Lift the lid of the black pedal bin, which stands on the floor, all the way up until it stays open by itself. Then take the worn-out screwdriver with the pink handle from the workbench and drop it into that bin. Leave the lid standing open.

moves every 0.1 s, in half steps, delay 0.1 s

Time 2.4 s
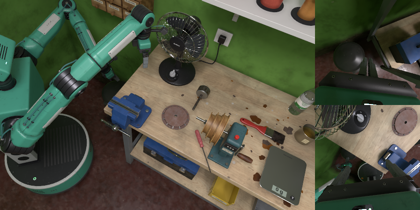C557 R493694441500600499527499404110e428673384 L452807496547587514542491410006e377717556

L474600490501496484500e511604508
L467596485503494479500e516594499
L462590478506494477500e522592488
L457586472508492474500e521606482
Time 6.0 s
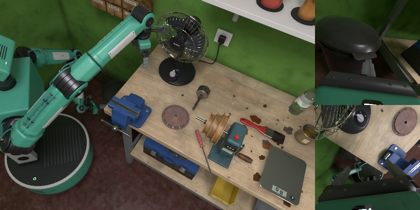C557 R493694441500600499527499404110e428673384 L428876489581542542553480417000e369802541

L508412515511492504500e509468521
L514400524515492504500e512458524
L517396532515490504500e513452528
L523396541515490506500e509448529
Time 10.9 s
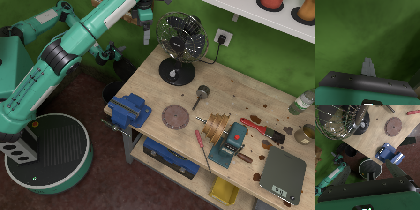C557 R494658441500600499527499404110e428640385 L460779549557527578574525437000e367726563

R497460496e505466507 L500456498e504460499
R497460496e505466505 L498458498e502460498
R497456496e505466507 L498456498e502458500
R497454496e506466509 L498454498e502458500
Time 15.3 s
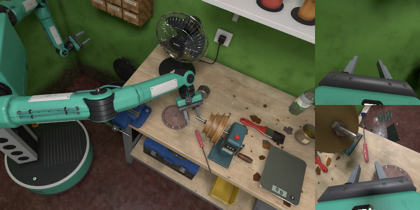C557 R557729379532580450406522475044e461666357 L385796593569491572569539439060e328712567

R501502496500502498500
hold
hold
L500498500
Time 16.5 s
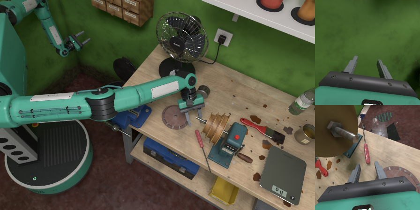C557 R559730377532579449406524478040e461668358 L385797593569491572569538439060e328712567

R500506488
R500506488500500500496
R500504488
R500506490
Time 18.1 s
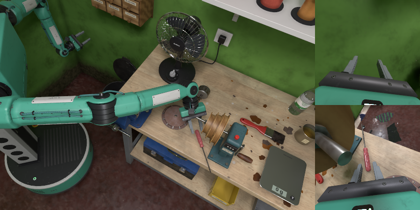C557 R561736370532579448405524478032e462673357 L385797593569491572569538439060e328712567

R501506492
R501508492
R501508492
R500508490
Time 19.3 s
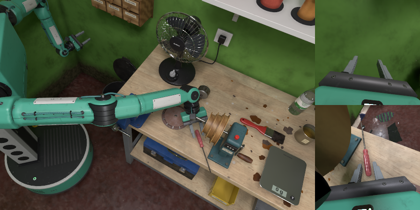C557 R563740367532579448405524478032e462677358 L385797593569491572569538439060e328712567

R499504496
R497504496
R497504494
R499504492
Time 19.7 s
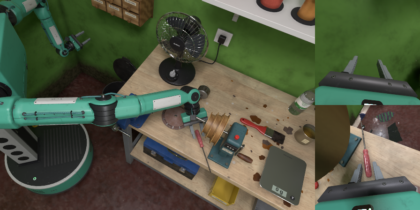C557 R564742367532579449406524478032e462678359 L385797593569491572569538439060e328712567

R499504492
R497498496
hold
hold
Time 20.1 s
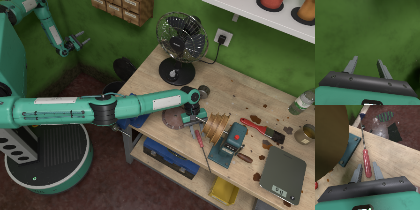C557 R564742367532579448405524478032e462679359 L385797593569491572569538439060e328712567

hold
hold
hold
R496498499500500500468
hold
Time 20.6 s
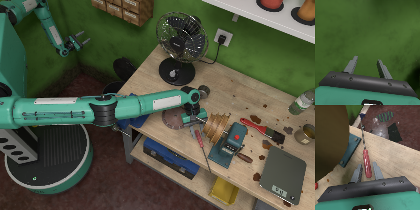C557 R564742366532579448405524478032e462679359 L385796593569491572569538439060e328712567

hold
R497498496
hold
hold
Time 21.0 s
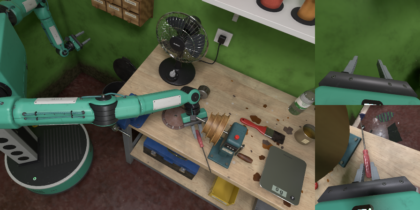C557 R564742366532579448405524478019e462679359 L385797593569491572569538439060e328712567

hold
hold
hold
R493498497
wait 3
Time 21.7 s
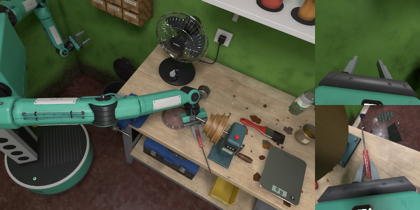C557 R564742366532579448405524478019e462678358 L385796593569491572569538439060e328712567

R483488509
R467476519500500498500
R447462533
R432456543498500498500
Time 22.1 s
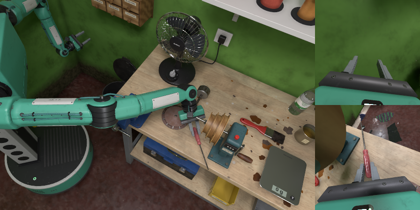C557 R559739369533579448406525477019e462674354 L385797593569491572569538439060e328712567

R429452550496500499500
R435456549496500499500
R449466538496500499500
R466478526
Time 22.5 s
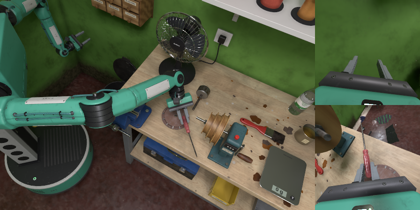C557 R545730380535577446406526476019e460661348 L385797593569491572569538439060e328712567

R482490511
R492496503
hold
hold
hold
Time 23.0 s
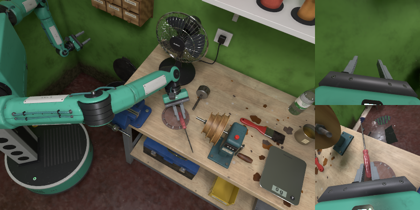C557 R542728382534577446406525476018e460658348 L385797593569491572569538439060e328712567

hold
R500498498
hold
R500498498
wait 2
R483490511498500498500
R467480523495500497500
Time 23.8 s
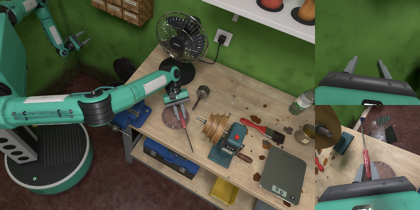C557 R542728382534576446406525476018e460658348 L385797593569491572569538439060e328712567

R448466541493500497500
R433458551493500497500
R425454561493502495500
R421454563491502495500
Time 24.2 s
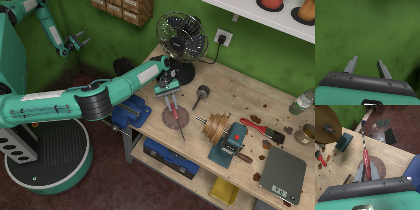C557 R531721392537573442407527475018e458652350 L385797593569491572569538439060e328712567

R420456567491500495500
R420460569493500497500e487468549
R420466569495502497500e486472553
R418468572497502496500
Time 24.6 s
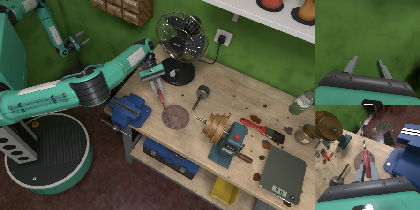C557 R514712407539568438408529474018e456645358 L385796593569491572569538439060e328712567

R418474572499500496500
R419478574
R419484576504500497500e478478566
R419488578506502499500e471470573
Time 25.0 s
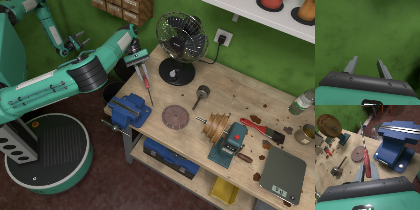C557 R496708422541567438409531474018e453640369 L385796593569491572569538439060e328712567

R420492580508502499500e473480569
R420498580508500499500e471486569
R420504582510500498500e465486572
R422510583514502500500e470496568
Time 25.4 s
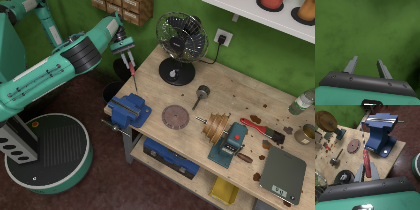C557 R481707437541570441409533476018e446635383 L385797593569491572569538439060e328712567

R426520583516502501500e479512560
R430530582518500501500
R434540583521500503500
R439552585525500504500
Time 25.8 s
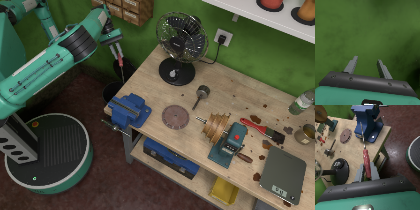C557 R465711456540576449409536481018e441636396 L385797593569491572569538439060e328712567

R446562581527500504500e501558542
R454570580529502505500
R462580577532502507500
R467584574533500507500
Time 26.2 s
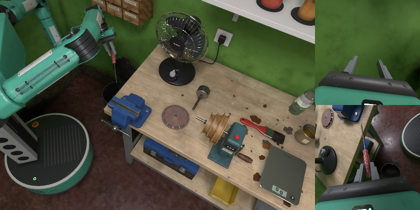C557 R452726476536587466407535489018e440646405 L385797593569491572569538439060e328712567

R473590569533500507500
R478594566533500507500
R484596563535500506500
R486598563535498506500
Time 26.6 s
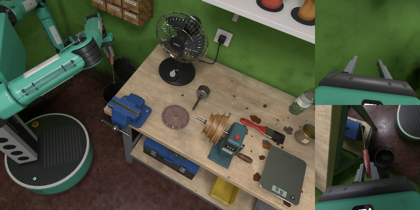C557 R446746491531594488405531498018e441659410 L385797593569491572569538439060e328712567

R486598563535498506500
R485598561537498506500e505592505
R487596559537500506500e504608497
R489598558537500506500e496604499
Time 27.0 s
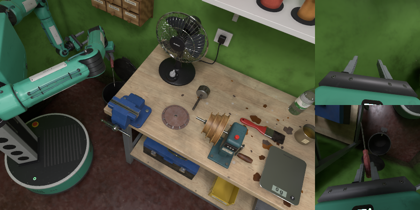C557 R443767505525596513403525504018e442676412 L385797593569491572569538439060e328712567

R489598558539498506500e488598502
R487598557539496504500e482604499
R488598553539496504500e476620490
R491598548539498504500e466626487
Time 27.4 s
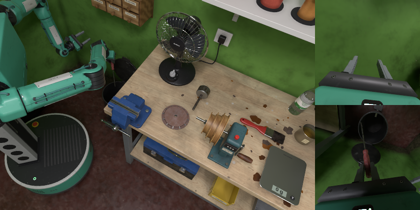C557 R440787518520590538402518509018e440697412 L385797593569491572569538439060e328712567

R496600539539498502500
R496604527539498502500
R499606506533498501500
R503606483526498500500
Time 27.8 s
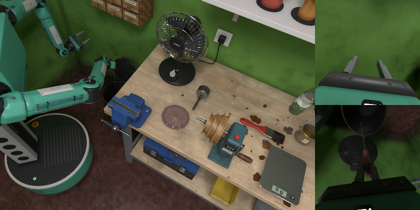C557 R438809527516577562401511512018e432721410 L385797593569491572569538439060e328712567

R508600462520498499500
R510590450514498500500
R508570450
R508548458502500500500
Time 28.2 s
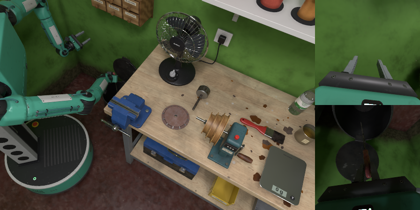C557 R440829520515568572401509512018e423738404 L385796593569491572569538439060e328712567

R505532467
R504522475
R501510484
hold
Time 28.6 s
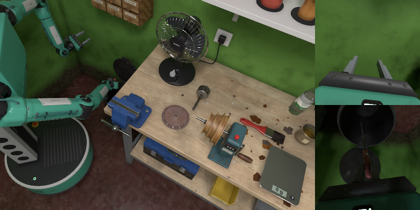C557 R441835515515568572401509512018e421743400 L385797593569491572569538439060e328712567

hold
hold
R498496498502500500500
R498496498502500500540
R498498498500500500540
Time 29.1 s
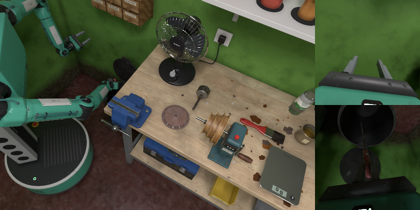C557 R441836514515568572401509512018e421744400 L385797593569491572569538439060e328712567

R500496498500500500538
hold
R495496497
R486484504
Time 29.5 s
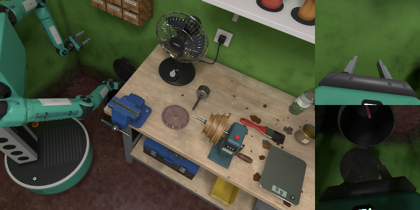C557 R442836514515568572401509512060e421743400 L385797593569491572569538439060e328712567

R475468510
R460448518e512500486
R451434524e514496488
R444424529e512492496
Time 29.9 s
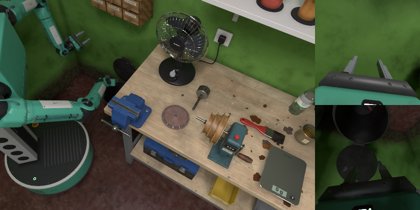C557 R435828517515568572401509512060e423744397 L385797593569491572569538439060e328712567

R442422531
R444424529
R448430527
R459444521
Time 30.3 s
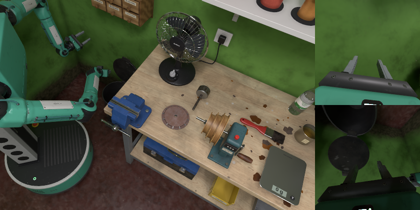C557 R424812523515568572401509512060e425743396 L385797593569491572569538439060e328712567

R470462515
R485480506
hold
R500496498
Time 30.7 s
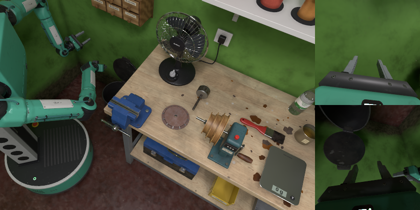C557 R419806526515568572401509512060e424742398 L385797593569491572569538439060e328712567

hold
hold
hold
hold
hold
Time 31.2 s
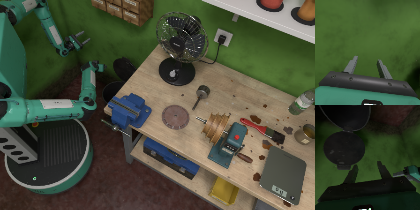C557 R419806526515568572401509512060e425742398 L385797593569491572569538439060e328712567

hold
hold
hold
hold
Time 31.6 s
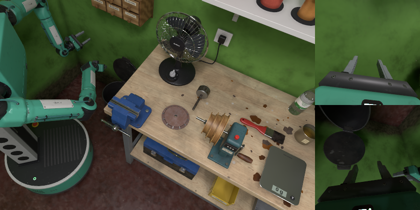C557 R419806526515568572401509512060e425742398 L385797593569491572569538439060e328712567

done
